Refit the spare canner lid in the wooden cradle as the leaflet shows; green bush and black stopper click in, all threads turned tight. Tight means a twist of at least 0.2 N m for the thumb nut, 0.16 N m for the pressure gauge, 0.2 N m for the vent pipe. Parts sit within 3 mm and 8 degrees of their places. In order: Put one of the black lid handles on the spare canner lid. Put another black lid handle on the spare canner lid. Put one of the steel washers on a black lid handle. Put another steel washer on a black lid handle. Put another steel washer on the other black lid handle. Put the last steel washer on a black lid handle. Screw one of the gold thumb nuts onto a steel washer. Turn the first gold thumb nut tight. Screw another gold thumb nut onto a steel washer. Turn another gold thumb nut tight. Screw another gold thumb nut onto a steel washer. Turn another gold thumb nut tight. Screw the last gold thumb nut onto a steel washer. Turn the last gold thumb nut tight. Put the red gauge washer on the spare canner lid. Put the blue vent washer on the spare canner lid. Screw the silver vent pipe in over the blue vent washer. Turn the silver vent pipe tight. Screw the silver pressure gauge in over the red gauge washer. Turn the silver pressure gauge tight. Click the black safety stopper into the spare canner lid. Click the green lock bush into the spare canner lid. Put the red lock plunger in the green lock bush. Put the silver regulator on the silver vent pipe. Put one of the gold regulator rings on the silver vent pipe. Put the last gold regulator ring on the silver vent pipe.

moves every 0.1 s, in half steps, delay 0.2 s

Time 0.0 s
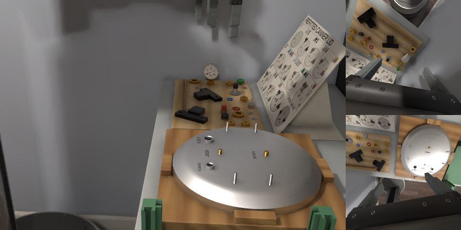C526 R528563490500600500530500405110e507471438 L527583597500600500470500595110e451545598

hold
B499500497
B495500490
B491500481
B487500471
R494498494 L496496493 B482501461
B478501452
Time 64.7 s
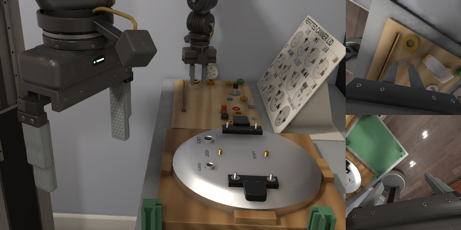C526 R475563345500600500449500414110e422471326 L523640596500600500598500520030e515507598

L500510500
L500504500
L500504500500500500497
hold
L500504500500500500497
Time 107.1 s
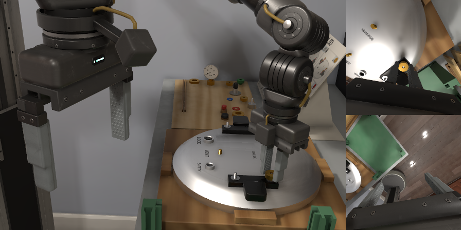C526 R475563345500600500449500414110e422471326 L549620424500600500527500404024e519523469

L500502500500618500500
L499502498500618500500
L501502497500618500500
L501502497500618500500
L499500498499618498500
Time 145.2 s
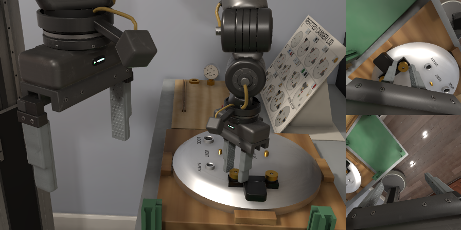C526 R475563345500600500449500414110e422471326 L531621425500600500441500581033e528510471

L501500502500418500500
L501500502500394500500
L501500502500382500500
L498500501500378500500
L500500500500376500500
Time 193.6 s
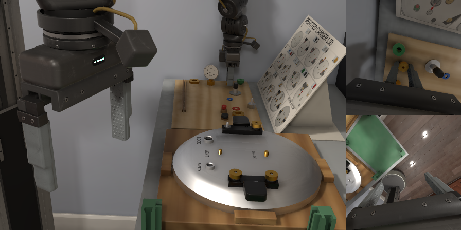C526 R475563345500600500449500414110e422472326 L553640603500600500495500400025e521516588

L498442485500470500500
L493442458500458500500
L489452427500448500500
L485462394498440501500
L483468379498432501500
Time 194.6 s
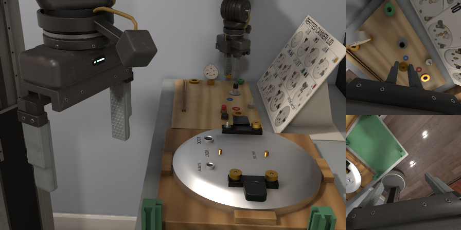C526 R475563345500600500449500414110e422472326 L547620564501600500575499434025e522501593

L482474366499426503500
L481474364498424501500
L482472366500426500500
L482472366500426500500
L482472366501426502500e550526402
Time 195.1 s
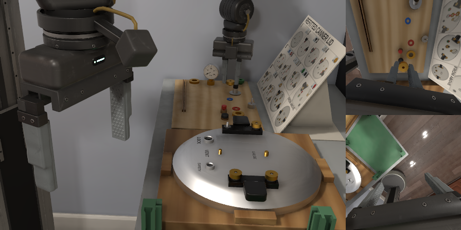C526 R475563345500600500449500414110e422472326 L543614534500600500599500485025e532507580

L481474364501424502500e548524391
L481474369500426500500e541522386
L481476373500428500500e533522389
L483482384500434500500e530510388
L486496403500446500500e523504399
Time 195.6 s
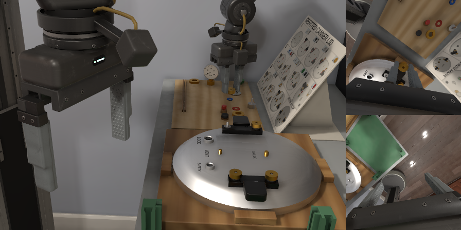C526 R475563345500600500449500414110e422472326 L538607501500600500589500546025e543513553

L490510429500462500500e512508423
L493518462498480501500e500514458
L496520486498492501500
L500512500
L499506503
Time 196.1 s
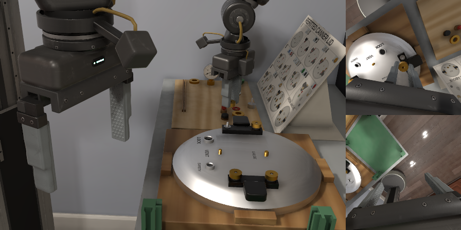C526 R475563345500600500449500414110e422472326 L535608483500600500568500574025e545515537

hold
hold
hold
hold
hold
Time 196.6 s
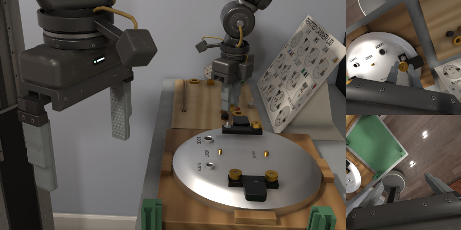C526 R475563345500600500449500414110e422472326 L535609483500600500567500574025e545516538

hold
hold
L498516501
L498532501502500499500
L498538501
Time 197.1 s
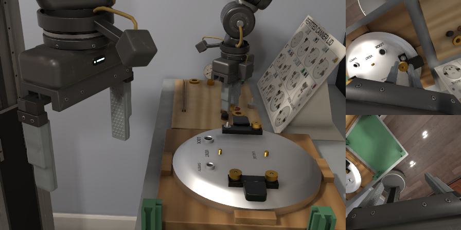C526 R475563345500600500449500414110e422472326 L535609483500600500568500574025e545516538

L500532500
L498520501
hold
hold
hold
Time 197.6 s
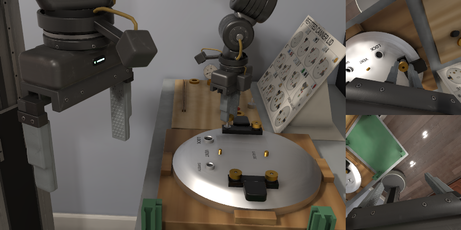C526 R475563345500600500449500414110e422472326 L535617483500600500567500574025e543520536

hold
L500502500
L500506500
L499510498
L499510498
L500510500
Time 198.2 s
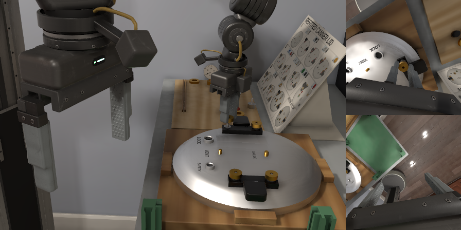C526 R475563345500600500449500414110e422472326 L535618483500600500567500574025e543521536

L500510500
L500508500
L500504500
hold
hold
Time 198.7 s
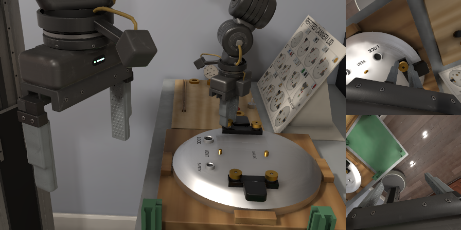C526 R475563345500600500449500414110e422472326 L535620483500600500568500574025e542522536

L500500500498522501500
L500500500498548501500
L500500500500582500500e509482492
L500500500500604500500
L500500500500616500500
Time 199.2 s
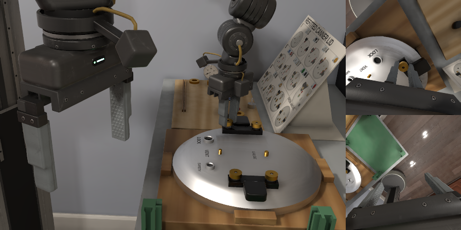C526 R475563345500600500449500414110e422472326 L535620483500600500587500550025e543520535

L500500500500614500500e510478489
L500500500500590500500
L500500500500560500500
L500500500500546500500
L500500500500540500500
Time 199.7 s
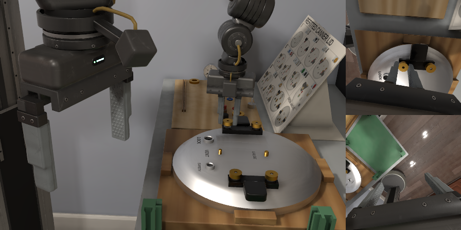C526 R475563345500600500449500414110e422472326 L535620483500600500595500468025e545516533

L500500500500540500500
L500500500500544500500
L500500500500570500500e507484489
L500500500500600500500
L500500500500618500500
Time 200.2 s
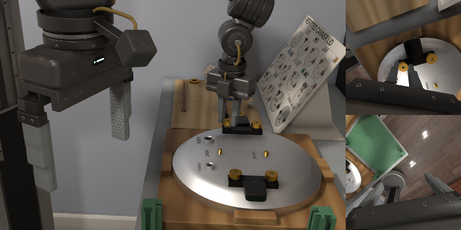C526 R475563345500600500449500414110e422472326 L535620483500600500569500428025e546514531

L502500499500614500500e507478481
L500500500500590500500
L500500500500562500500
L500500500500544500500
L500500500500540500500
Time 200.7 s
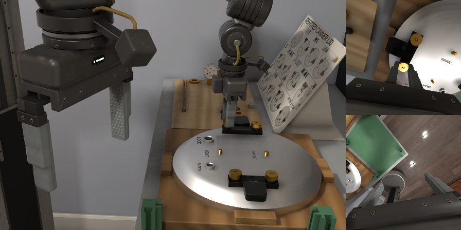C526 R475563345500600500449500414110e422472326 L535620483500600500499500400025e548509528

L500500500500540500500
L500500500500544500500
L500500500500570500500e501496495
L500500500500598500500
L500500500500616500500e500500500
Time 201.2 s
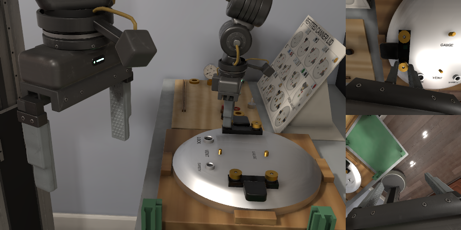C526 R475563345500600500449500414110e422472326 L535620483500600500462500407025e548508526

L500500500500620500500e499502503
L500500500500622500500e498506504
L500500500500620500500
L500500500500620500500e500500500
L500500500500622500500e500500500
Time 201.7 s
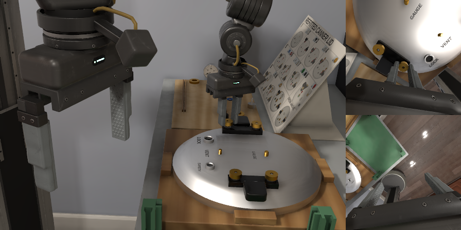C526 R475563345500600500449500414110e422471326 L535620483500600500401500483025e548508526

L500500500500620500500e499504503
L500500500500618500500
L500500500500598500500
L500500500500574500500
L500500500500540500500
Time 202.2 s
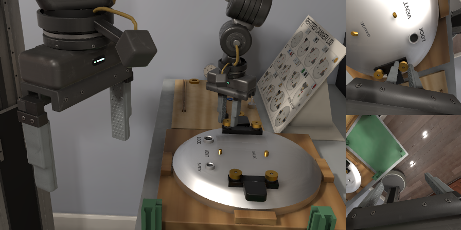C526 R475563345500600500449500414110e422472326 L535620483500600500436500577025e548507525

L500500500500516500500
hold
hold
L500500500500500500510
L500500500500500500509
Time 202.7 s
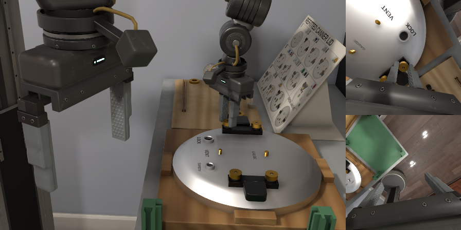C526 R475563345500600500449500414110e422472326 L535620483500600500446500584025e549506524

hold
hold
L500500500500496500500
L500500500500478500500
L500500500500452500500
L501500502500422500500
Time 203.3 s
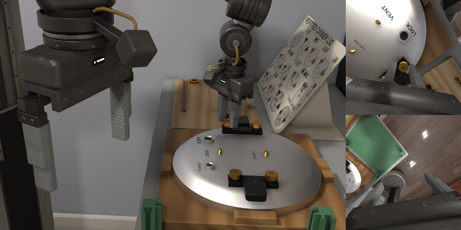C526 R475563345500600500449500414110e422472326 L535620483500600500444500583034e549506524

L501500502500398500500
L500500500500384500500
L498500501500382500500
L500500500500382500500
L500500500500382500500e493518516
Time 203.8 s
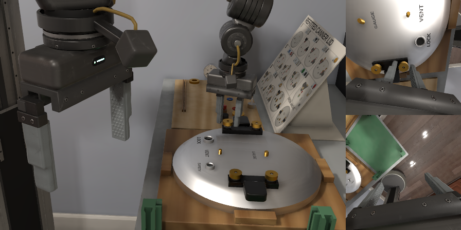C526 R475563345500600500449500414110e422472326 L535620483500600500400500510034e547511529

L500500500500380500500
L500500500502382499500
L500502500502382499500
L500500500500382500500
L500500500500382500500
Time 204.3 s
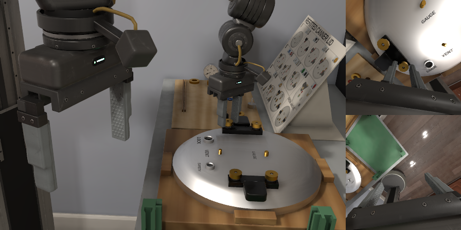C526 R475563345500600500449500414110e422472326 L535620483500600500432500427034e545517533

L498500501500382500500e492516510
L500500500500382500500
L500500500500382500500
L500500500500380500500
L500500500500380500500
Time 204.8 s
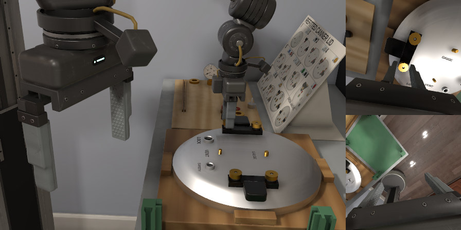C526 R475563345500600500449500414110e422472326 L535620483500600500526500403034e542522536

L500500500500382500500
L500500500500382500500e491516505
L500500500501382502500
L500500500501382502500
L498500501500382500500
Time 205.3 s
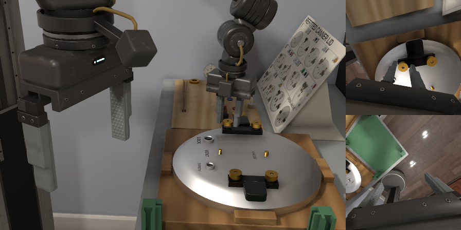C526 R475563345500600500449500414110e422472326 L535620483500600500598500482034e540526539

L498500501502382499500
L500500500500382500500e499502498
L499500498500386500500
L502498499500404500500e500498500
L498500501500428500481
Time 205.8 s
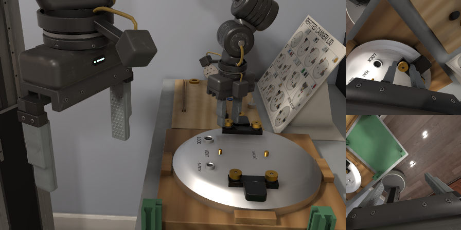C526 R475563345500600500449500414110e422472326 L535620483500600500567500574034e538529539

L500500500500460500500
L498500501500484500500
hold
L498500501500504500500
L498500501500524500500
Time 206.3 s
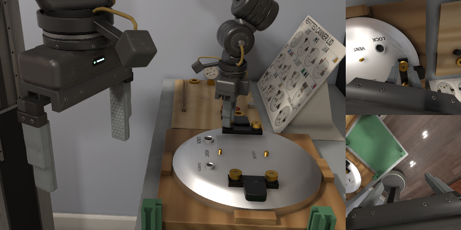C526 R475563345500600500449500414110e422472326 L535620483500600500539500592023e537530540

L498500501500548500500
L498500501500580500500
L498500501500602500500
L498500501500614500500e514480492
L500500500500620500500
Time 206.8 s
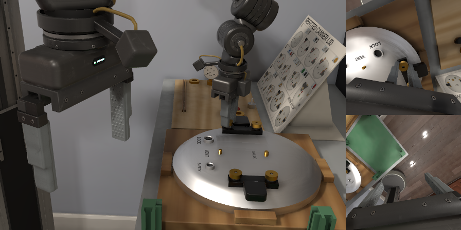C526 R475563345500600500449500414110e422472326 L535620483500600500578500563023e538528539

L500500500500620500500
L501500502500618500500
L501500502500618500500
L501500502500618500500e513476490
L501500502500620500500
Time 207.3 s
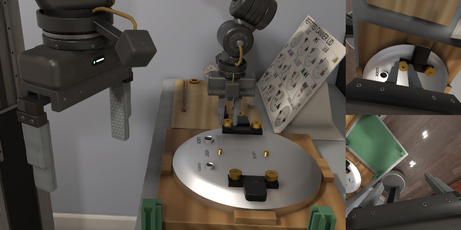C526 R475563345500600500449500414110e422472326 L535620483500600500597500476023e541524537

L501500502500620500500
L503500501500618500500
L503500501500618500500
L503500501500618500500e511476484
L503502501500618500500
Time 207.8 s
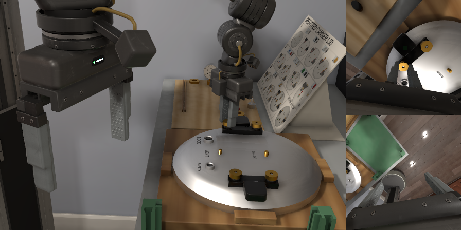C526 R475563345500600500449500414110e422472326 L535620483500600500530500405023e544519535

L503502501500618500500
L502502499500618500500
L502502499499618498500e510476482
L502502499499618498500
L502502499500618500500
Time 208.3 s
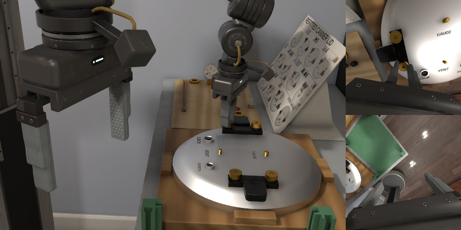C526 R475563345500600500449500414110e422472326 L535620483500600500427500431023e546513530

L502502499500618500500
L501502497500618500500
L501502497500620500500e504488488
L501502497500620500500
L501502497500616500500e500500500
